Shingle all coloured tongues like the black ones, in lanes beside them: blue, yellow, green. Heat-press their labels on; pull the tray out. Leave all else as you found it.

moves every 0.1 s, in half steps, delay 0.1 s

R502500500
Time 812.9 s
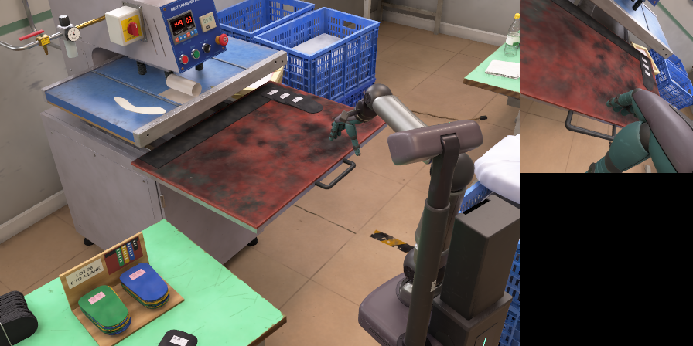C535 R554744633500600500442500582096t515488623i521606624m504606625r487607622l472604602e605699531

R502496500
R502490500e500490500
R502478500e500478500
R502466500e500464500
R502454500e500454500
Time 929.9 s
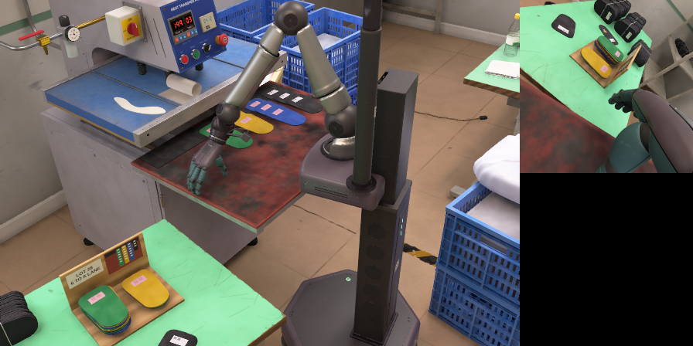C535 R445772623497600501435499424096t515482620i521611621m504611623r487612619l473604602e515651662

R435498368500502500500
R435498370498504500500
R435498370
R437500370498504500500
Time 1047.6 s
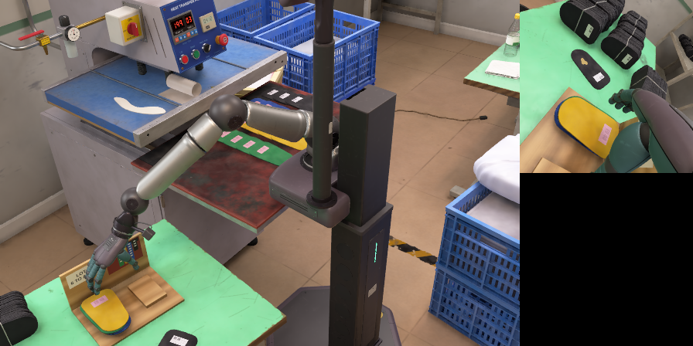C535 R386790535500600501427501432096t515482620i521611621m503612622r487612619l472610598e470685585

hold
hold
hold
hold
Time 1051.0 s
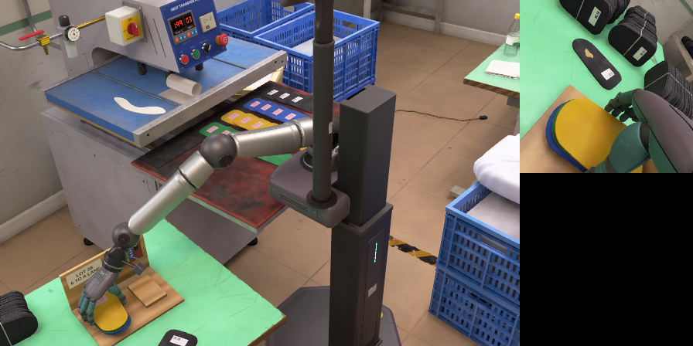C535 R375811526497600498428497431092t516488622i521595625m504595625r487593622l472596606e462712581

Rt499504502i500499500m500499500r500499500l500497501
hold
Rt500506502i500494500m500494500l500495502
hold
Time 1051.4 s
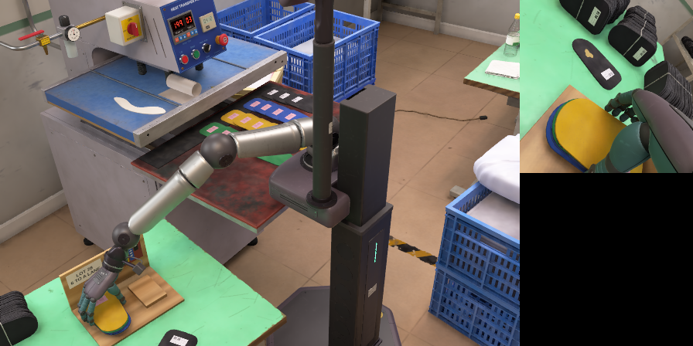C535 R376811526497600498428497431091t515489623i521595625m504596625r487593622l472593608e462712581

R502496502i500496500l500496501
R502490502
R504478501
R504454499
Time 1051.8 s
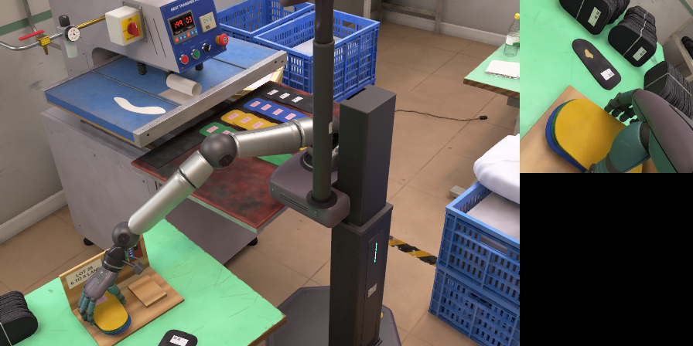C535 R375810526497600498428497431089t515490623i521593625m504594625r487593622l472588609e462712580

R507428496
R507396495
R509372494
R509358496e537418493
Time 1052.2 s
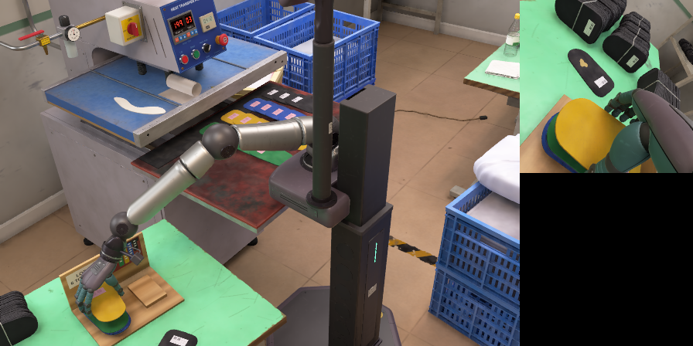C535 R376799525497600498428496431089t515490623i521593625m504594625r487592622l472588609e464705580

R515354503e538416496
R523370532500498500500e538406517
R532394567
R539432604502496500500
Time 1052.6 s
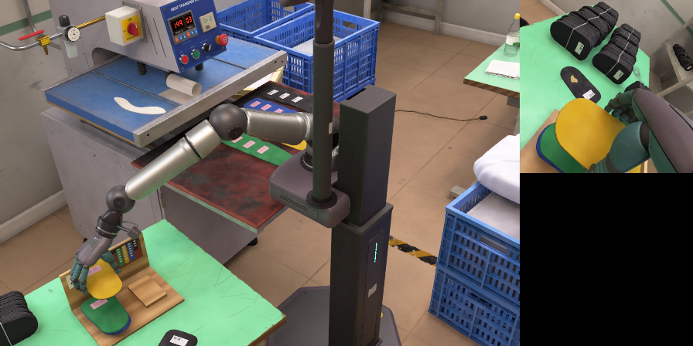C535 R378777527497600498428496430089t515490623i521593625m504594625r487592622l472589609e470690581

R545462626502496500500
R550486637502496500500
R552494638502496500500
R556498640502496500500e514440603
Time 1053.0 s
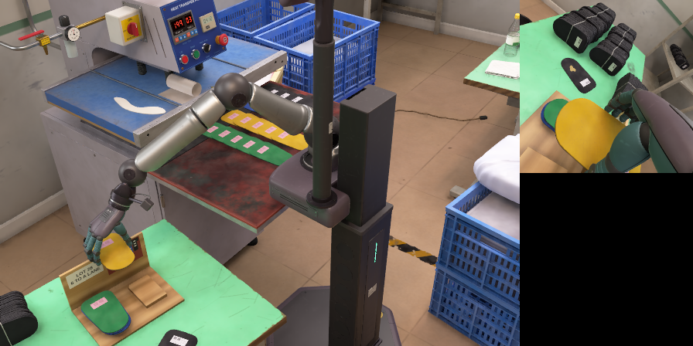C535 R385770546497600498429496429089t515490623i521593625m504594625r487592622l472589609e474674593

R558498637502494500500e518446602
R560498637e522452602
R562498637500496500500e524456601
R564498636500496500500e530462600
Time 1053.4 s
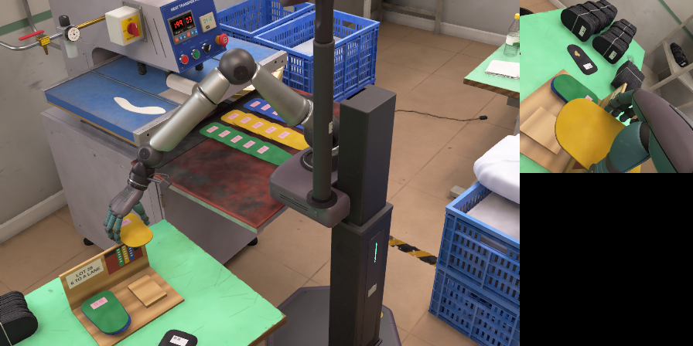C535 R394770569496600499431497427089t515490623i521593625m504594625r487592622l472589609e477664611

R567500633502496500500
R569500633502496500500
R573498630502496500500
R575498630502496500500
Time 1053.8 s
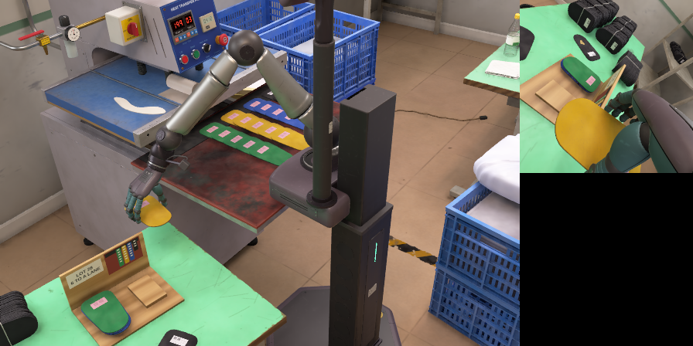C535 R404770590496600499433497426089t515490623i521593625m504594625r487592622l472589609e483658627

R578498627502496500500
R580500625502496502500e555476562
R584500624500496500500e555476552
R587500621500496500500
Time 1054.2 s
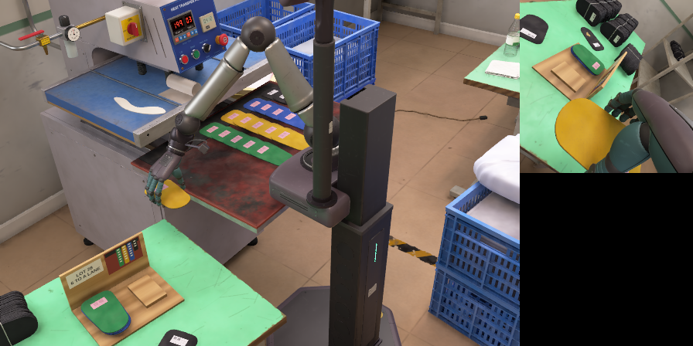C535 R417770611496600500434497425089t515490623i521593625m504594625r487592622l472589609e491654640

R589498621502496500500
R593498618502496500500
R596498615502496500500
R600500613502496500500
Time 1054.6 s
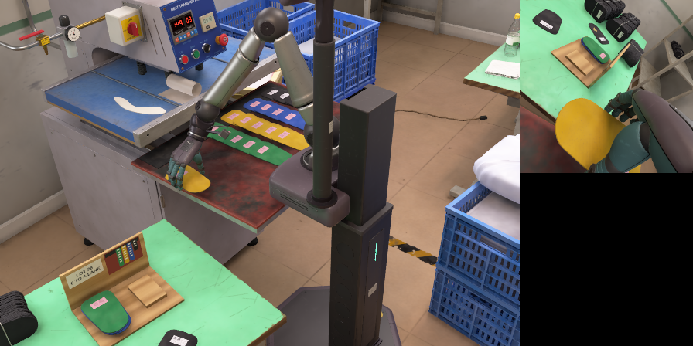C535 R431770630495600501436498423089t515490623i521593625m504594625r487592622l472589609e501650647

R603500608502496500500
R607500605502496500500
R610498602500496500500e545490511
R614498600500496500500
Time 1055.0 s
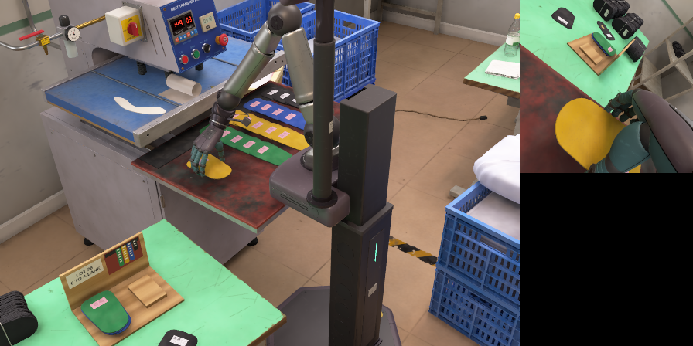C535 R447770647495600501438498422089t515490623i521593625m504594625r487592622l472589609e510648651

R615498595502496500500
R618500591502496500500
R621500586502496500500
R625500583502496500500
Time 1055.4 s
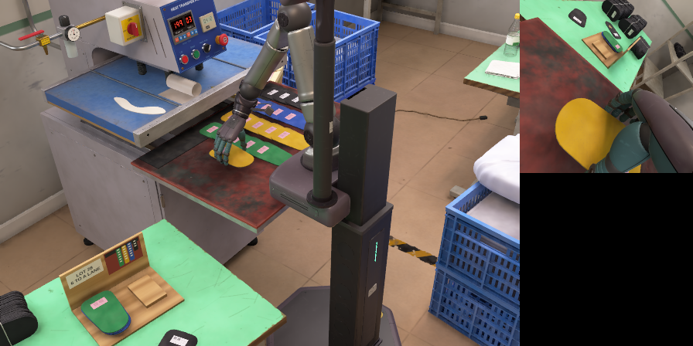C535 R465770663494600502440498420089t515490623i521593625m504594625r487592622l472589609e517646653

R628500579502496500500
R631500574502496500500
R632498570
R635498565500496500500
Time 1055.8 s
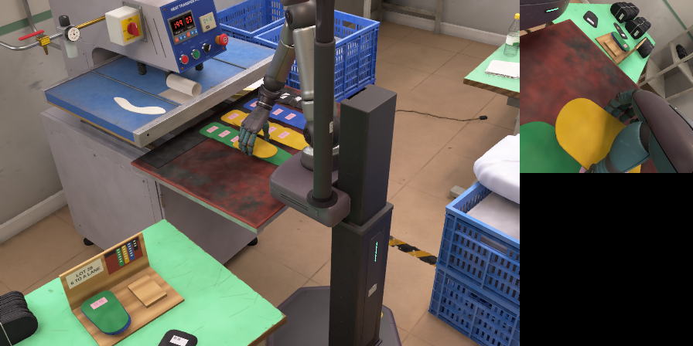C535 R486770675494600503441498419089t515490623i521593625m504594625r487592622l472589609e523646655

R636500560500496500500
R640500556e525508526
R641502551
R638512550
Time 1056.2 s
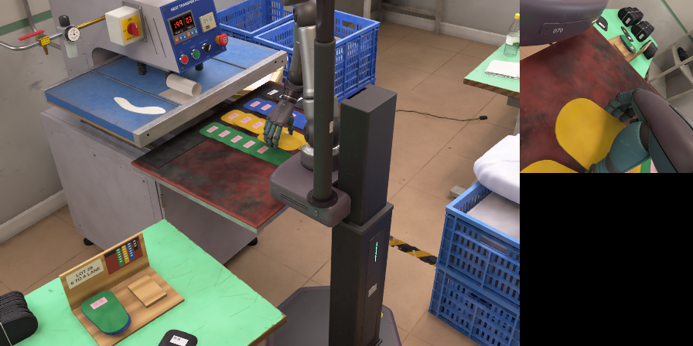C535 R508770685493600502443498418089t515490623i521593625m504594625r487592622l472589609e529647659

R629526546
R597546538
R560560527e533536565
R527556515e531530551
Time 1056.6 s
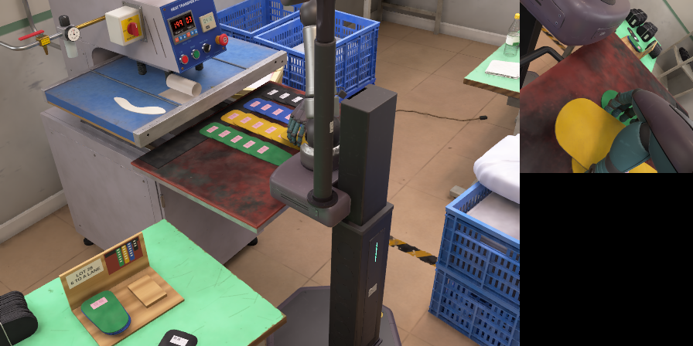C535 R527775692493600502443498418089t515490623i521593625m504594625r487592622l472589609e533650667

R507542507e529520533
hold
R500510498502500500500
R500502498
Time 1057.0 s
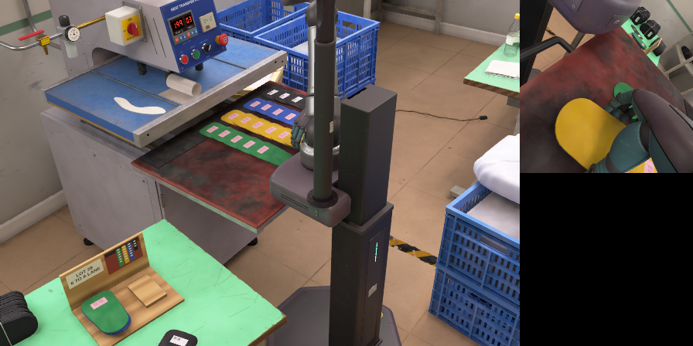C535 R529781694494600502443498418089t515490623i521593625m504594625r487592622l472589609e538655674

hold
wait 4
R499500496
hold
hold
